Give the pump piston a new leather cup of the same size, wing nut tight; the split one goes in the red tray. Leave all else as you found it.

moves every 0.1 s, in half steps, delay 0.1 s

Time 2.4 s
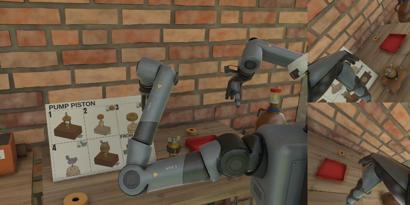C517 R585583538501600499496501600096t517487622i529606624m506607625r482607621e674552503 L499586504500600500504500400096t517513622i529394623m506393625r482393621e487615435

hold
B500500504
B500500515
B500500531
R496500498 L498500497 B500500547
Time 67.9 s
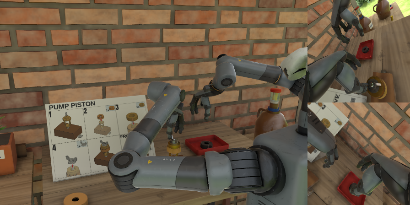C517 R551599536499600504448496585060t517508624i527585625m506585625r487540566e652562530 L521610516500600500449500414054t515492623i526421625m506421625r487460566e483598419

Lt503479498
Lt503479498
Lt503478498
hold
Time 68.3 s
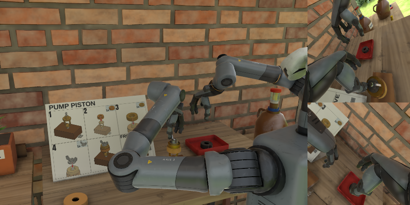C517 R550599536499600504448496585060t517508624i527585625m506585625r487540566e652562530 L521610516500600500449500414052t516490624i526421625m506421625r487460566e483597419

Lt504478497
Lt504478497
L507498504t504477497
L497496501
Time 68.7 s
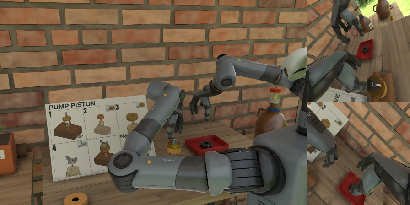C517 R550599536499600504448496585060t517508624i527585625m506585625r487540566e652562530 L521610516500600500449500414051t516488624i526421625m506421625r487460566e483597419

L491490496t503477496
L492466497
L495442497t503486497
L478438483t502495499
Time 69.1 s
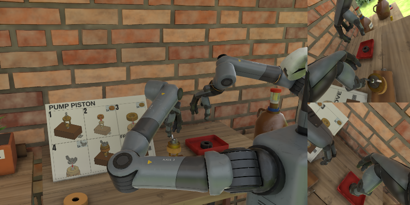C517 R551599537499600504448496586060t517508624i527585625m506585625r487540566e652562530 L518607515500600500448500414036t517474622i526421625m506421625r487460566e483596418

R501500498 L445446466503500499500t499513503e493474464
R495500497e498508503 L421460453504500498500t497517503e489478445
L409474445502500497500t498515502
R498500499 L408484444502500497500
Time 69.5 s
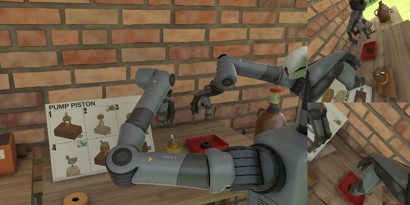C517 R551599537498600504449496586060t517508624i527585625m506585625r487540566e652562530 L509595509501600502448502415040t518477623i526421625m506421625r487460566e481591412

L411488446
L425494453501500498500
R502500501 L444496465
R503500502 L469500485500500500500
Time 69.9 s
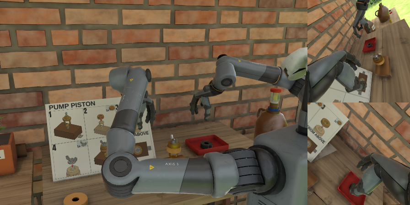C517 R551599536499600504448496586060t517508624i527585625m506585625r487540566e652563530 L490593497503600505448505415047t517485624i526421625m506421625r487460566e481590399

L492500497
hold
hold
hold
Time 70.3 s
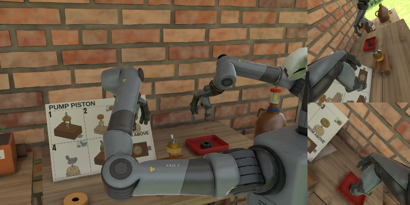C517 R551599537499600504448496586060t517508624i527585625m506585625r487540566e652563530 L486592495503600505448506415047t517485624i526421625m506421625r487460566e481590398

hold
L500500500
L500500500
hold
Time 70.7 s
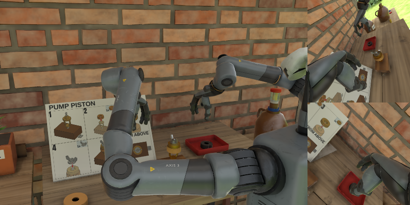C517 R551599537499600504448496586060t517508624i527585625m506585625r487540566e652563530 L486592495503600505448505415047t517485624i526421625m506421625r487460566e481590398

hold
hold
hold
hold
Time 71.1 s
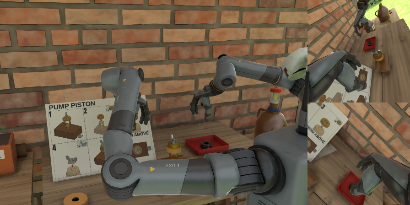C517 R551599537499600504448496586060t517508624i527585625m506585625r487540566e652563530 L486593495503600505448505415047t517485624i526421625m506421625r487460566e481590398

hold
hold
hold
hold
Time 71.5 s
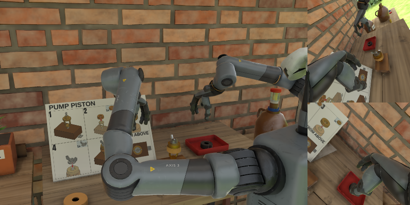C517 R551599537499600504448496586060t517508624i527585625m506585625r487540566e652563530 L486593495503600505448505415047t517485624i526421625m506421625r487460566e481590398

done
